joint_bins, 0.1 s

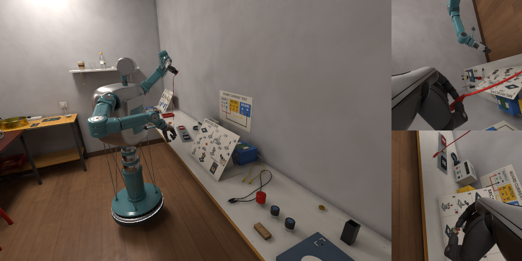R joints 73 68 -73 119 78 -48 -29, 476 -229 204, 32 -10 -94, 30 96 0, 8, tips 17 30 107, 18 63 108, 6 44 74. L joints 150 58 -91 116 113 -60 -38, 426 159 591, 77 0 -64, 0 100 0, 1, tips 18 -35 107, 18 -56 108, 6 -45 63. Torso joints 308. Base. Camera 847 -1283 698, -19 91 -36, 98 19 -4

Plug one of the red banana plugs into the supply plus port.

128 128 128 128 128 128 128 21 128 128 128 128 128 128 128 128 128 128 128 128 128 128 128 128 0 128 128 128 128 128 128 128 128 128 128 128 128 128
